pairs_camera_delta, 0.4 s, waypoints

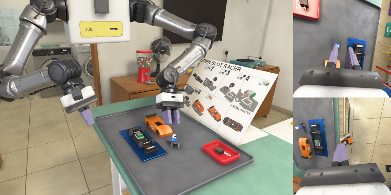R -183 76 629, 38 91 16, -78 41 -48, 0. L 94 89 732, 7 97 -25, -89 -6 -46, 24. Base. Camera 440, 0 -93 -36

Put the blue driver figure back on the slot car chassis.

R: position x=+0 y=+0 z=+0 rotation rx=+0.0 ry=+0.0 rz=+0.1 grip=+1 | L: position x=+20 y=+13 z=+4 rotation rx=-3.3 ry=-0.2 rz=+0.9 | base forward=+0 left=+0 turn_left=+0.0
